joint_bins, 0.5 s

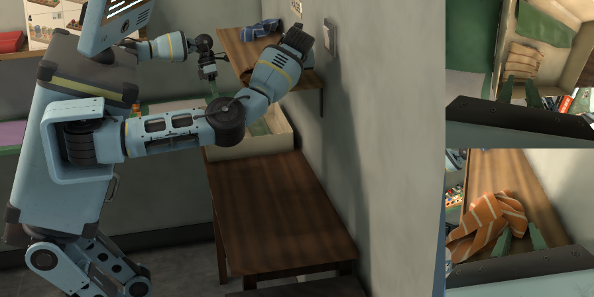R joints 112 6 -58 55 -80 77 -38, 624 69 375, 6 74 -67, 100 -8 0, 37. L joints 61 79 -38 72 -75 84 -11, 446 580 127, 13 -38 -92, 0 -92 38, 25. Torso joints 433. Base. Camera 252 -1578 994, 8 89 -45, 99 -13 -8

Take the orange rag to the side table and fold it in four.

129 126 128 125 129 130 127 63 128 128 128 128 128 128 128 58 128 128 128 128
